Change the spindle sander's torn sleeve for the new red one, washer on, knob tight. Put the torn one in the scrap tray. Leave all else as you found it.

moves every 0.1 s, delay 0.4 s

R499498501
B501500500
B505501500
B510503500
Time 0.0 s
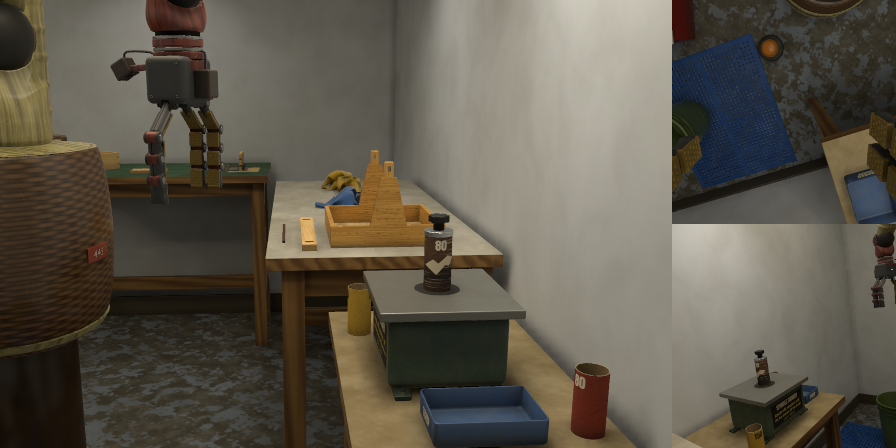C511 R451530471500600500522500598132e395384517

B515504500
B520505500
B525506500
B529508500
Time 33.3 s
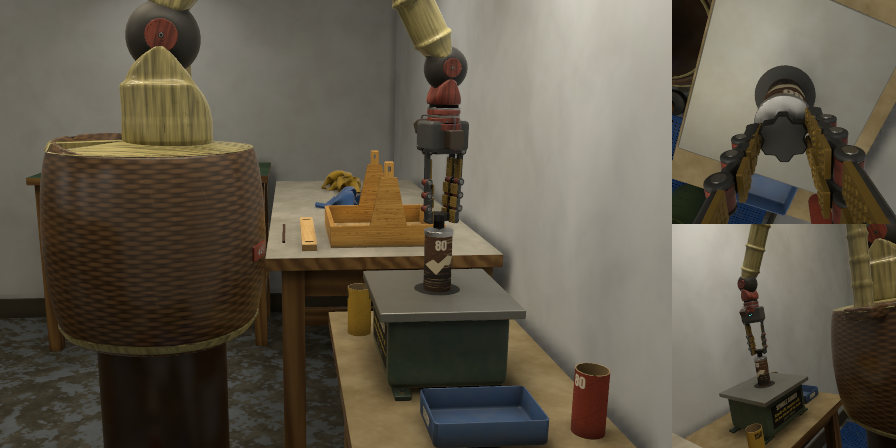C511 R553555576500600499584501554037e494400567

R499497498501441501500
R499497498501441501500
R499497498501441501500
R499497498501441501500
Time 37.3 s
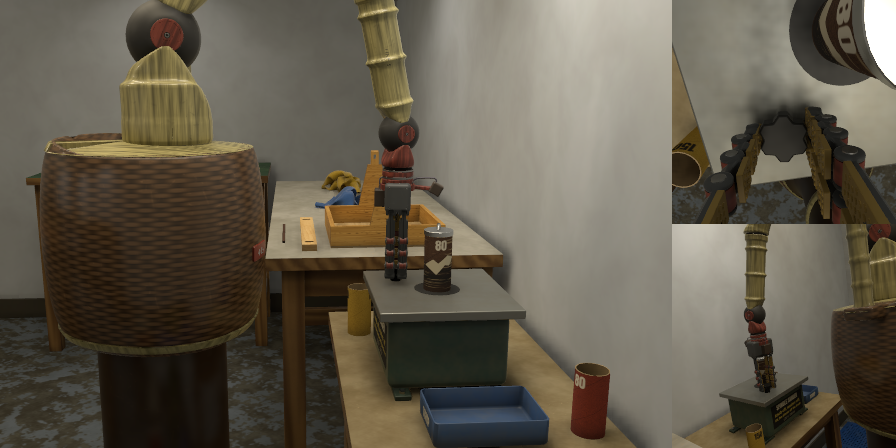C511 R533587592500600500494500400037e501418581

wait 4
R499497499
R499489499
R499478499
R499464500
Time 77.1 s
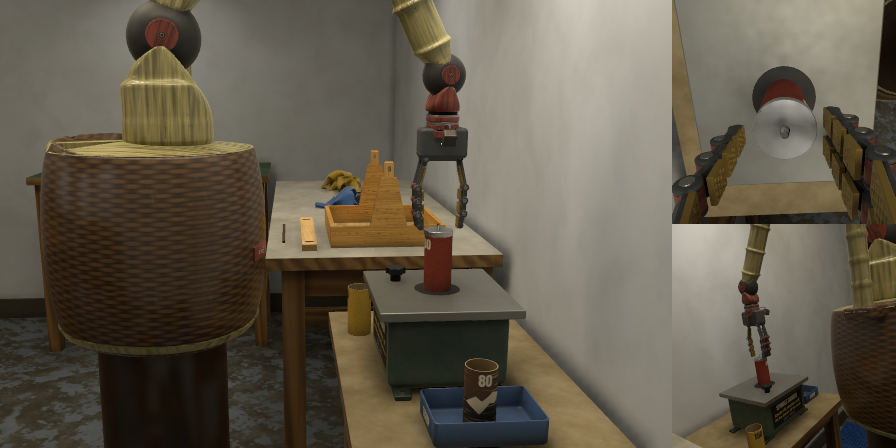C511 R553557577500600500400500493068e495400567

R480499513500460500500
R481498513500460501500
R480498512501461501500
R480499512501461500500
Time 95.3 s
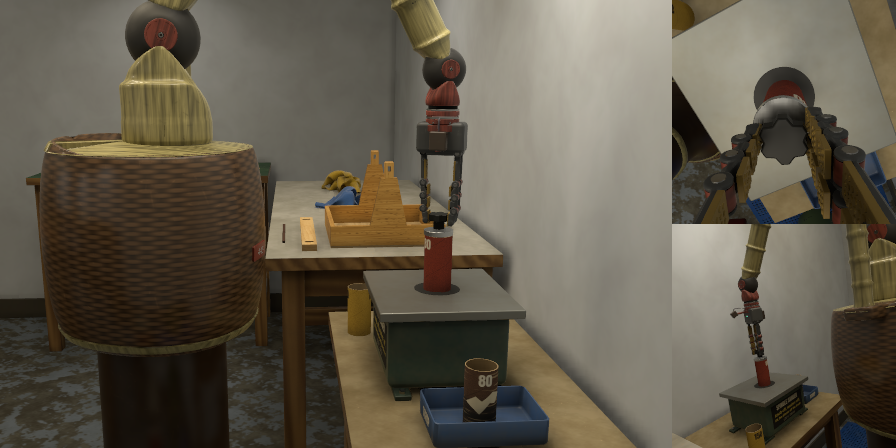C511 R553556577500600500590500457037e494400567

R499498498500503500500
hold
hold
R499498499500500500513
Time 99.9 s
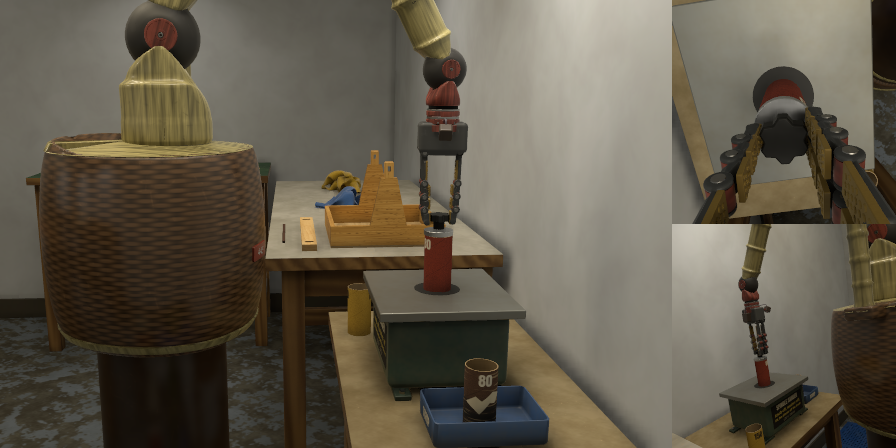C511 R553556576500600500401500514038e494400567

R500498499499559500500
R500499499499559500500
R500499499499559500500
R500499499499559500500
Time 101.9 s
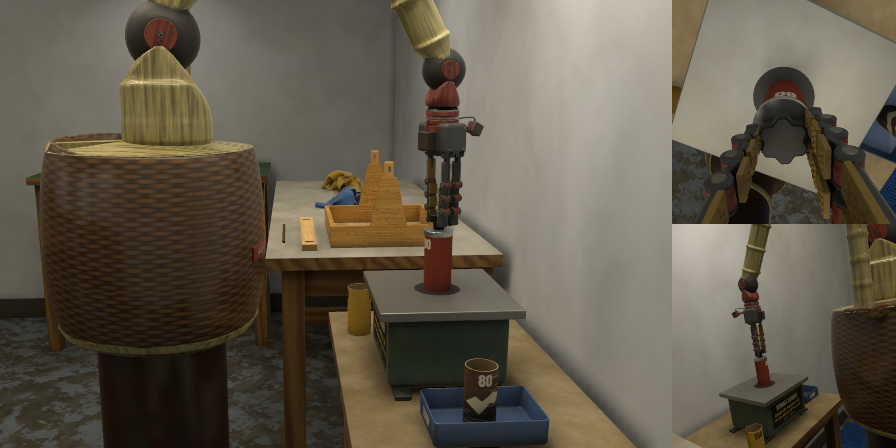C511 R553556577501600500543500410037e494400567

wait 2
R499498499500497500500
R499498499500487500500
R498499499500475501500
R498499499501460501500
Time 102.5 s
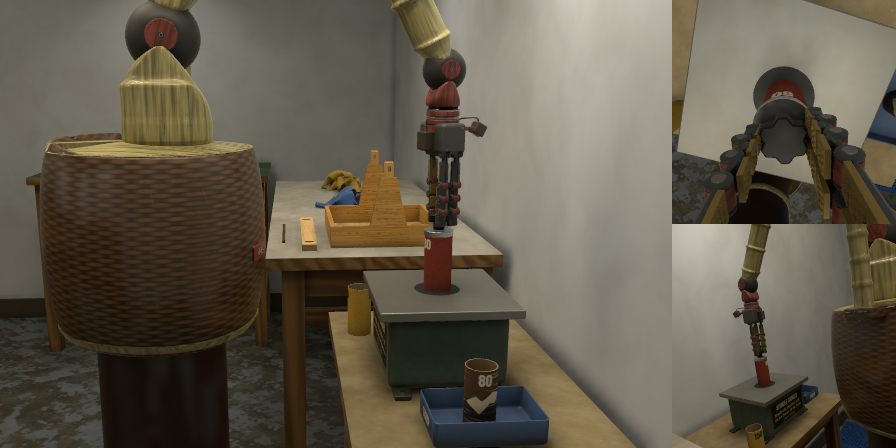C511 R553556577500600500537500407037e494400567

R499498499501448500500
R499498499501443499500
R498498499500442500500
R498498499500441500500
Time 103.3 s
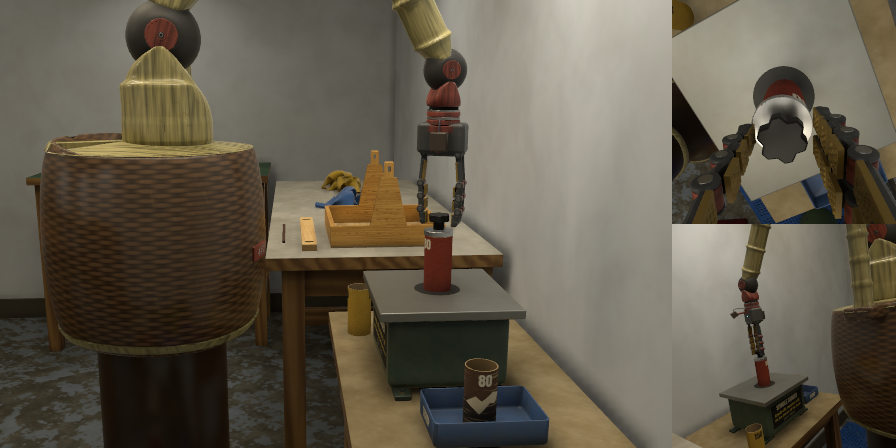C511 R553556576500600500597500476051e494400567

R498498499500442500500
R498498499501442500500
R498499499501441500500
R499499499501441500500
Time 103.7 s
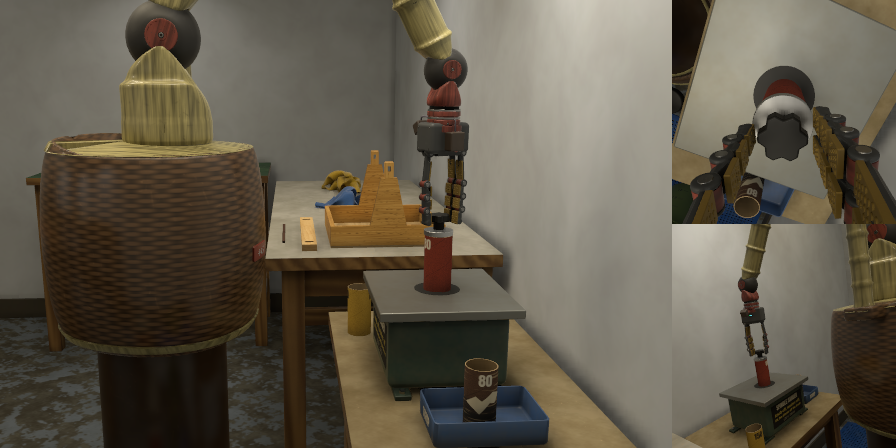C511 R553556576500600500583500556051e494400567

R499498499500442500500
R499498500500442500500
R499498500500441500500
R499499499501441500500
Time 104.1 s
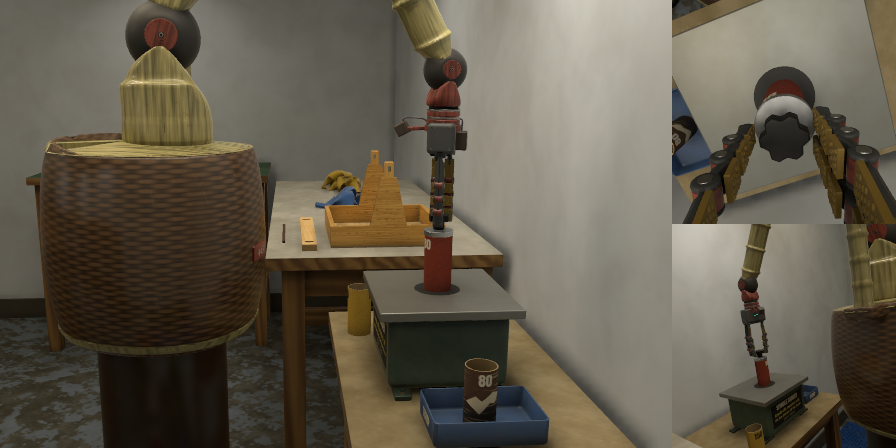C511 R553556576500600500514500599051e494400567

R499498499501441500500
R499498499501442499500
R498498499500442499500
R498499499500441500500
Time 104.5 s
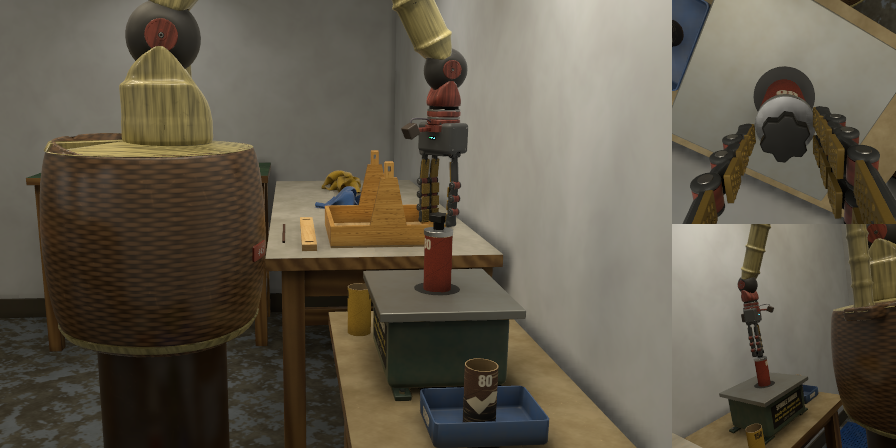C511 R553556577500600500436500577051e494400567

R498498500500441500481
R499498500501441500500
R499498499501445500500
R499499499500465500500
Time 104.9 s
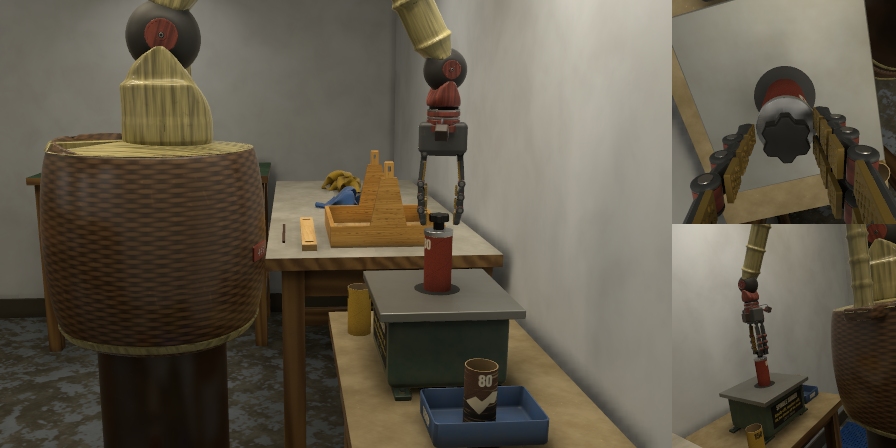C511 R553556576500600500400500504051e494400567

R499498499500488500500
R498498499500510500500
R499498499500526499500
R499498499500541499500
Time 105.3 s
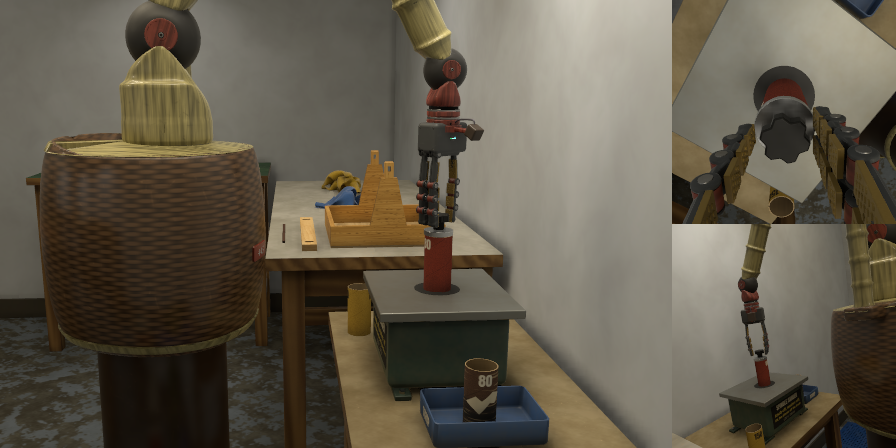C511 R553556577500600500429500429050e494400567

R499498500500552500492
R499498500500557500500
R499498500499559500500
R500498500499559500500
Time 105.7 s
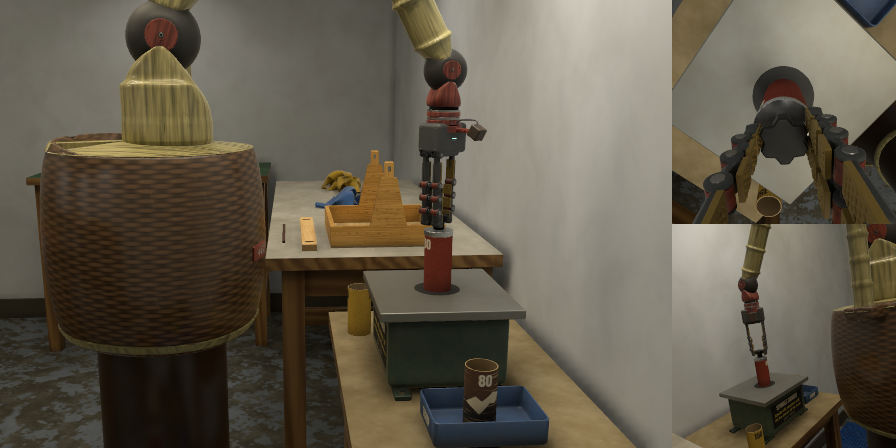C511 R553556576500600500426500433038e494400567

R500498500499559500500
R500498500499559500500
R500498500499559500504
R500498499499558500500
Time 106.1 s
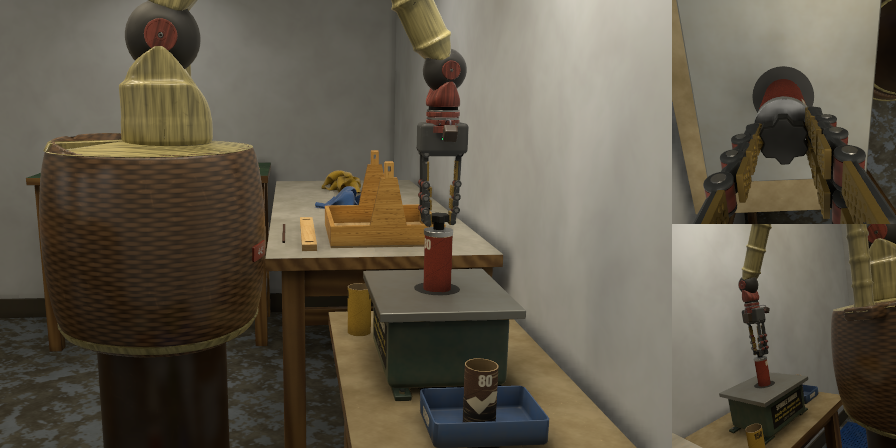C511 R553556576500600500400500504037e494400567

R500498499499558500500
R500498499499559500500
R500498499499559500500
R501498499499559500500
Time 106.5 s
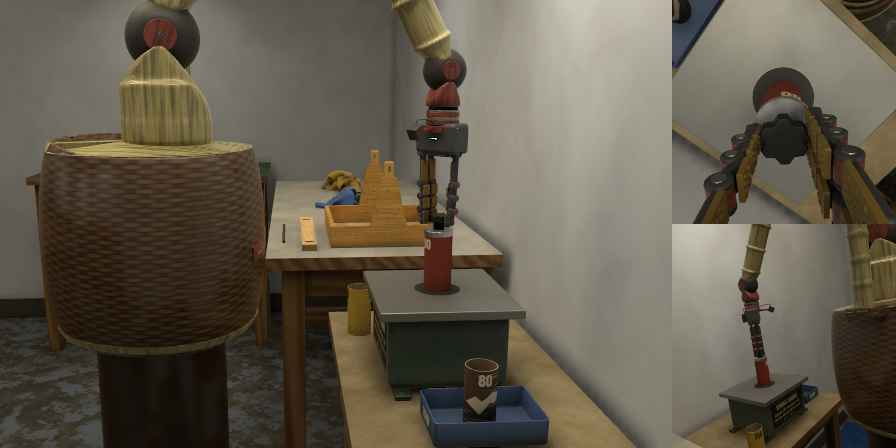C511 R553557576500600500436500577037e495400567

R500498499499559500500
R500498499498559500500
R500498498498558500500
R500498498499558501500
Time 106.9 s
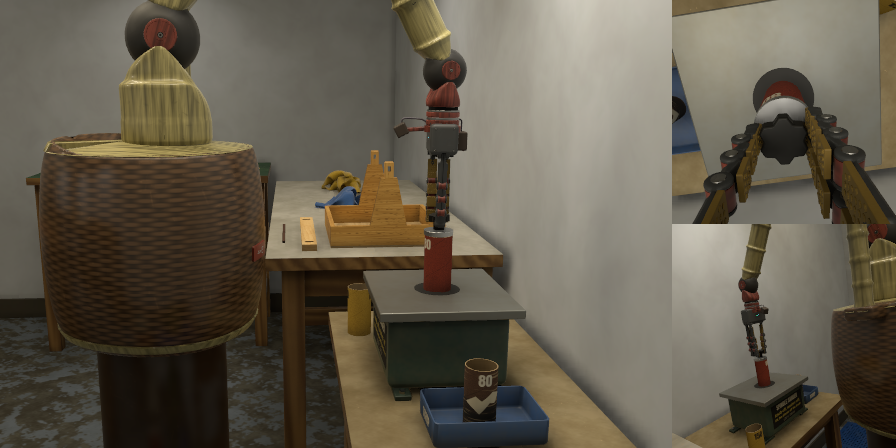C511 R553557577500600501514499599037e495400566

R500498498499559501500
R500498498499559501500
R500498498499559501500
R500498498499559501500
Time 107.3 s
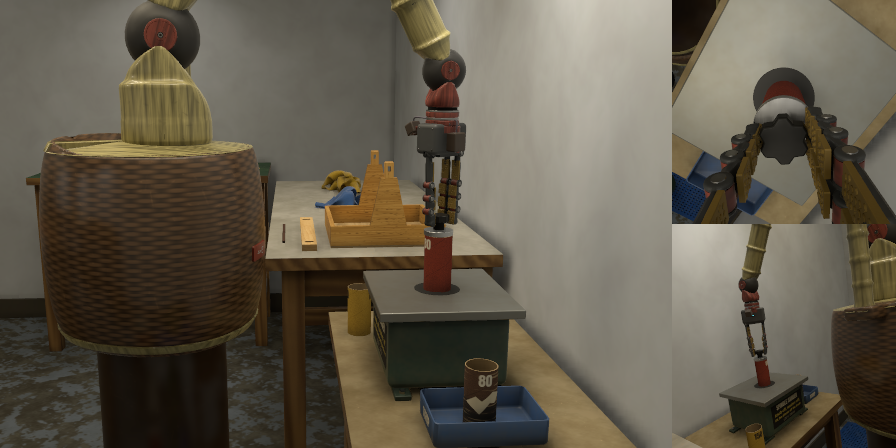C511 R553557577500600501583499556037e494400567

R499498498499558501500
R499498498500558501500
R499498498500555500500
R499498498500536500500
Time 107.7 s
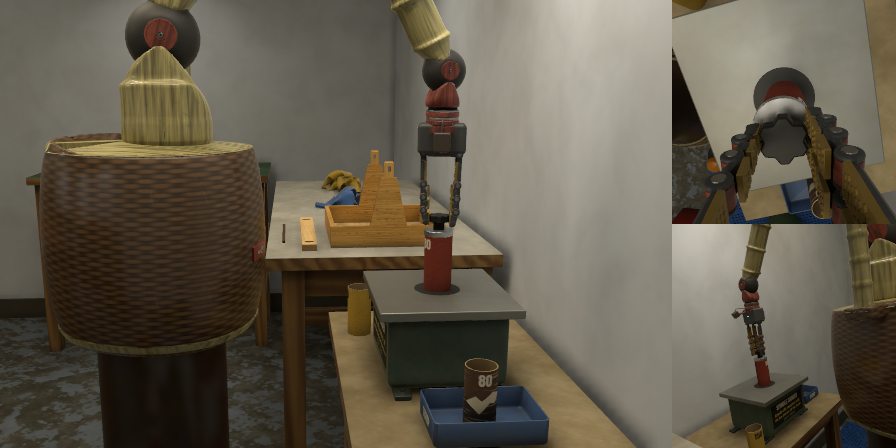C511 R553557577500600501597500476037e494400567

hold
R499498499500502501500
hold
R499498499500500500500
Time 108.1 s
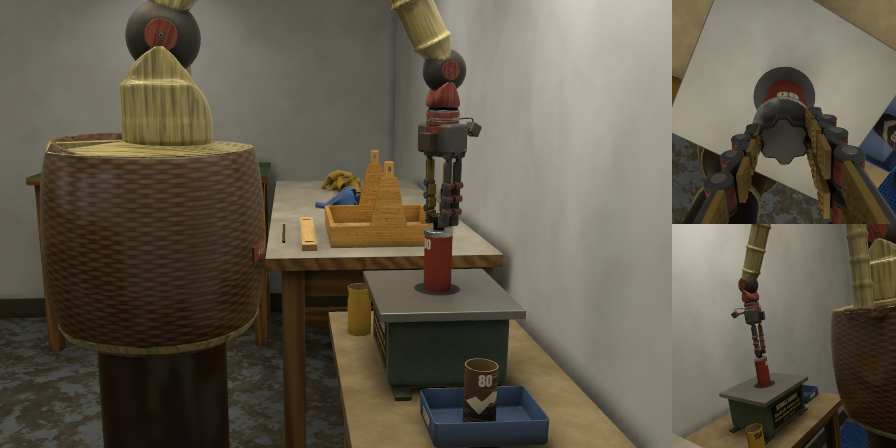C511 R553557577500600500549500413037e494400567

hold
hold
R499498499500499500513
hold
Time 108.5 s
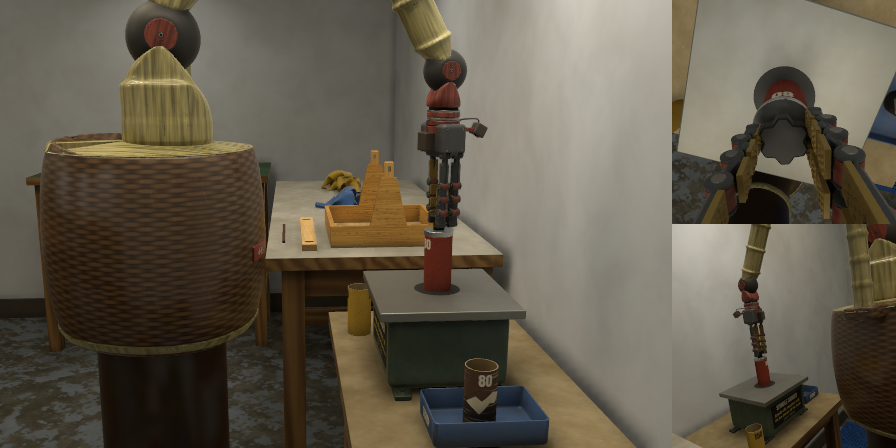C511 R553557577500600500537500407037e495400567

hold
R499498499500498500500
R498498499500489500500
R498498499500477500500
R498498499500462500500
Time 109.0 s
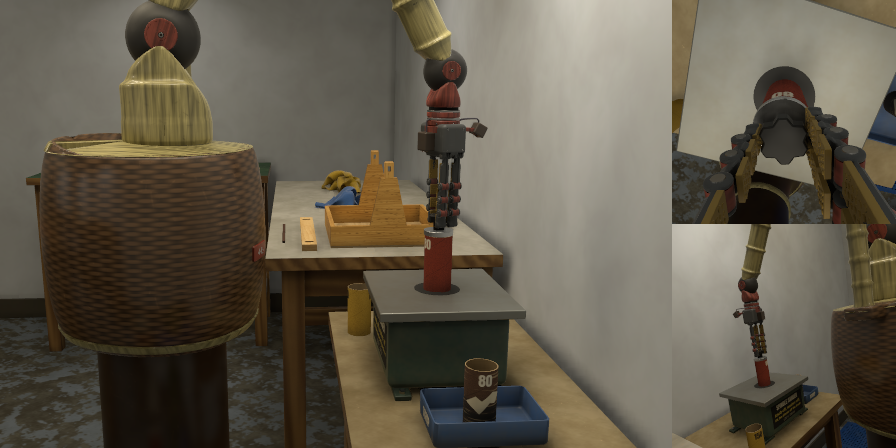C511 R553557577500600500538500407040e495400567

R498499499500451500500
R499499499501446500500
R499499499501445500500
R499498499501444500500
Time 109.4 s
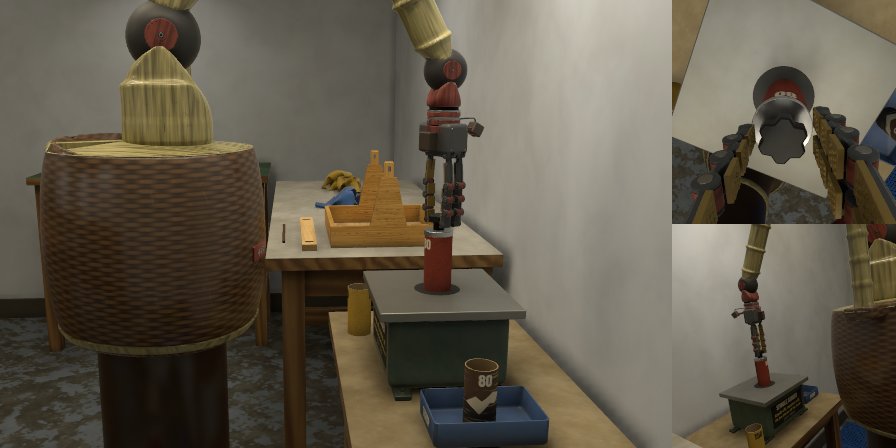C511 R553556576500600500557500418051e495400567

R498498499500444500500
R498498499500444500500
R498498500500444500500
R499498500501444500500
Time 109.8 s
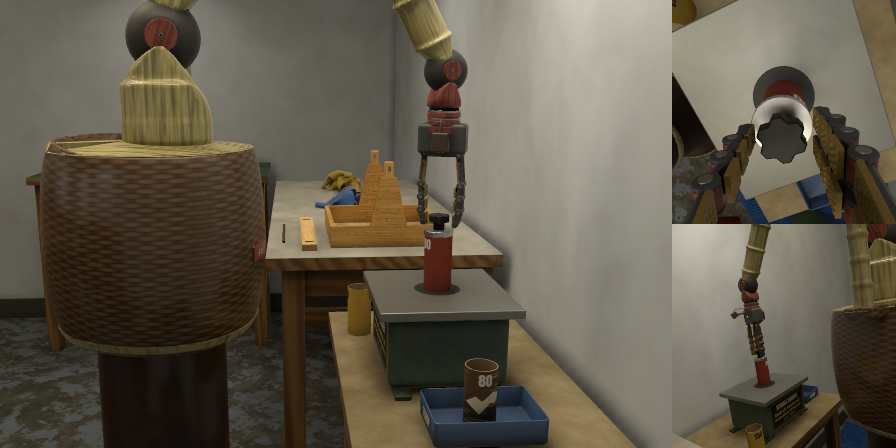C511 R553557576500600500598500480051e495401567

R499498499501444500500
R499499498501444500500
R499499499500444500500
R499498499500444500500
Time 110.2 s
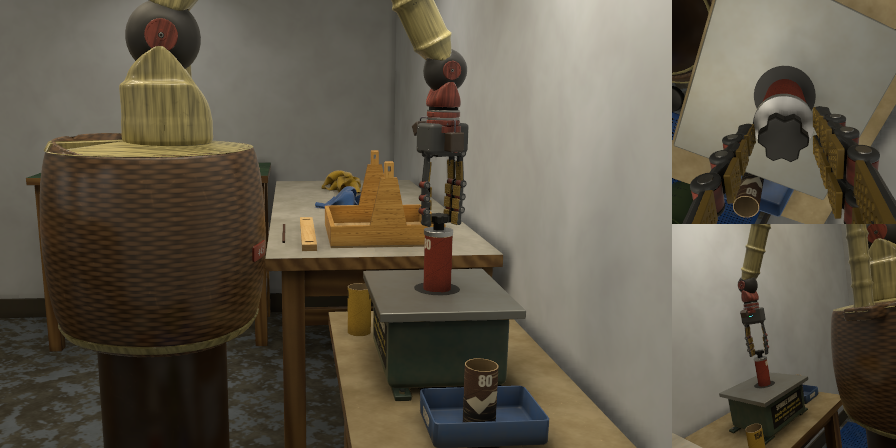C511 R553557577500600500582500557051e495401567

R498498500500444500500
R498498499501444500500
R498498499501444500500
R499498499501444500500
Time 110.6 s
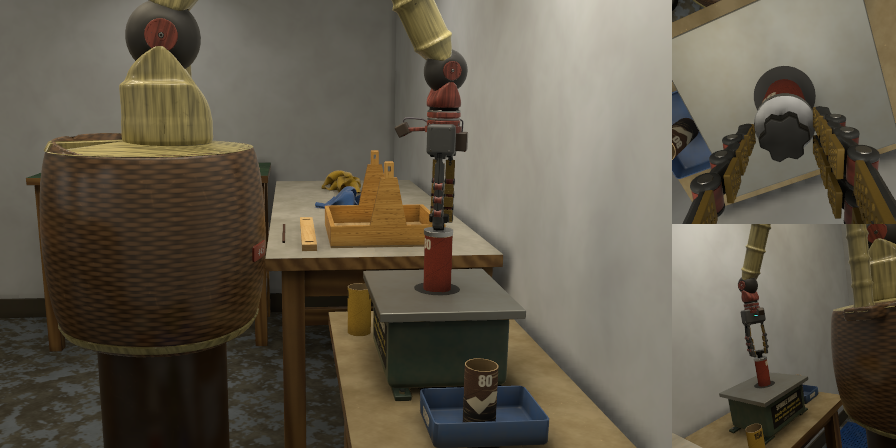C511 R553557576500600500517500599051e495401567

R499498499500444500476
R499499499500444499500
R499498500500448499500
R498498500500466500500
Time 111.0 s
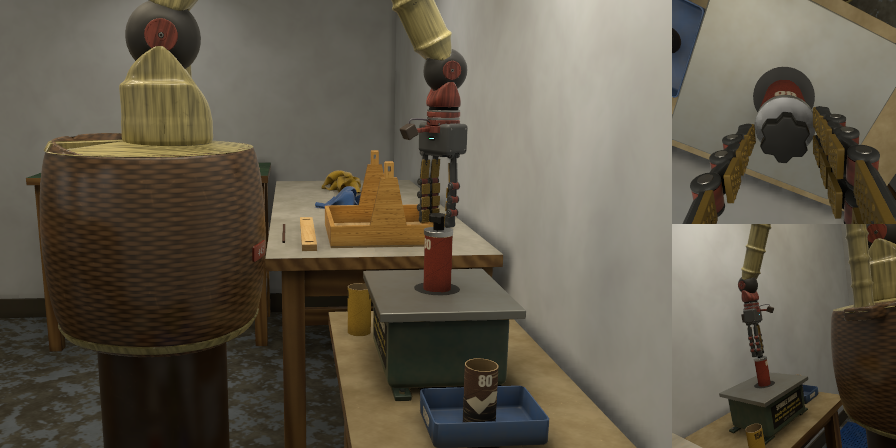C511 R553557576500600500441500581051e495400567

R499498499
hold
hold
hold
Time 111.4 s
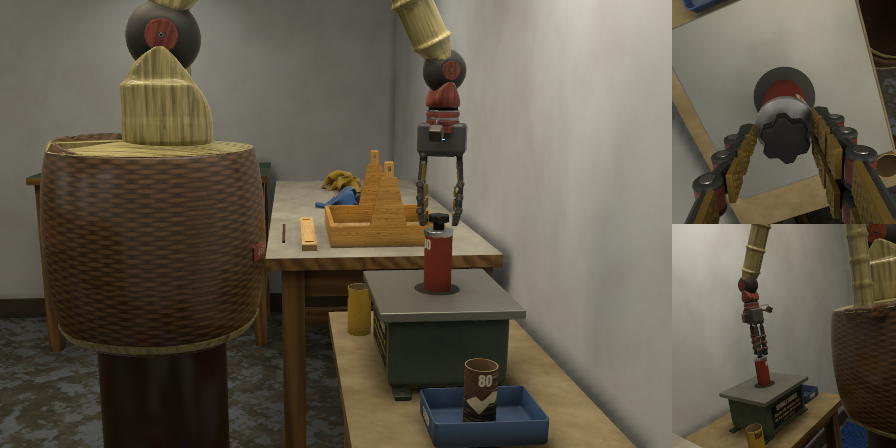C511 R553557577500600500402500519045e494400567

hold
R500499499500512500500
R500499499500525500500
R500499499500540500500
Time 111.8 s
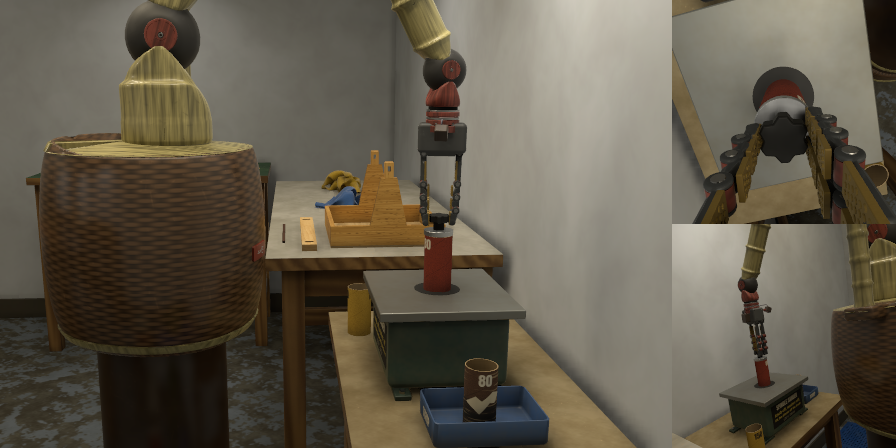C511 R553556577500600499401500514038e494400567

R500499499500550500500
R500499499500556500500
R500499499500558500500
R500499499499558500500
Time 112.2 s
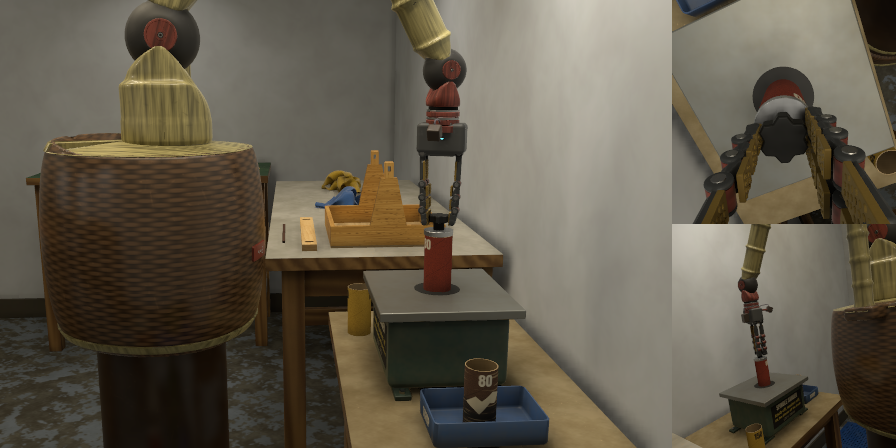C511 R553556577500600500406500535037e495401567

R500499499499558500500
R500499499499558500500
R500499499499558500500
R500499499499558500500
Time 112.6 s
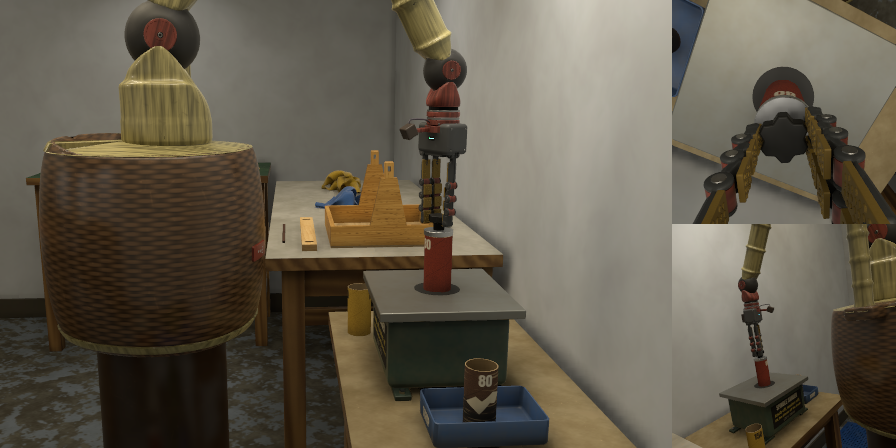C511 R553557577500600500458500591037e495401567

R500499499499558500500
R500499499499558501500
R500499499499558501500
R500499499499558501500
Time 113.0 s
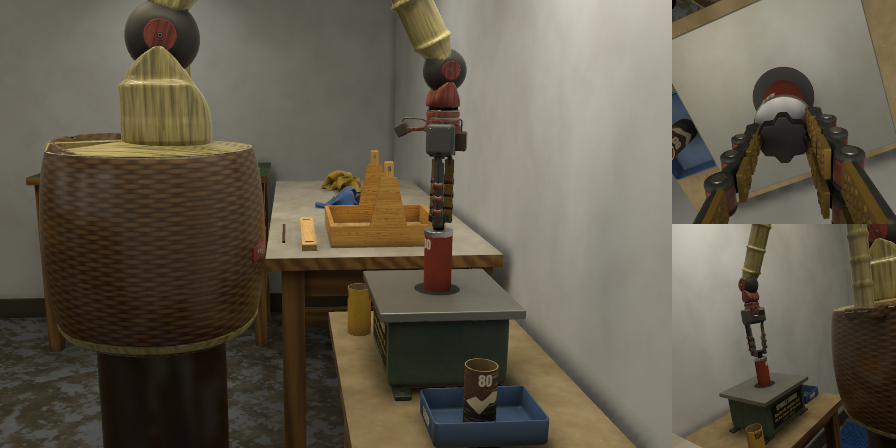C511 R553557577500600501536499593037e495401567

R500499499499558501500
R500499499499558501500
R500499499499555501500
R500499499499542501500
